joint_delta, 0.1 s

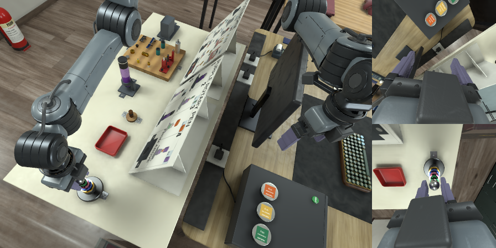R joints 20 14 33 64 -14 -89 -82, 479 -533 1003, 0 0 -100, 87 -48 0, 34. L joints 35 -12 -20 74 7 -110 17, 573 32 1181, 0 0 -100, 0 -100 0, 94. Torso joints 706. Base. Camera 698 -355 1610, -46 23 -86, 28 95 11

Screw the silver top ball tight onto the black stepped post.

R500500500500503500503466 B500500500
